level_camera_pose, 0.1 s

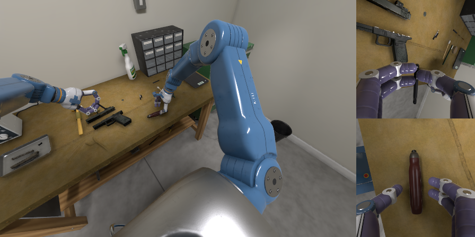R -113 558 520, -42 90 -6, -44 -14 89, 44, tips 0 -31 146, 12 30 147, -12 30 147. L -396 427 424, 34 79 51, 43 -61 66, 0, tips 0 10 130, 12 -7 131, -12 -7 131. Camera 620, 1 79 62, 100 -1 0
R472639380458590494456486589044t500500500i500500500m500500500 L401607356534579551543439566000t500500500i500500500m500500500

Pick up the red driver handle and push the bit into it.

R469646379458590494457486589044t500501500 Lt500484487i500514491m500514492
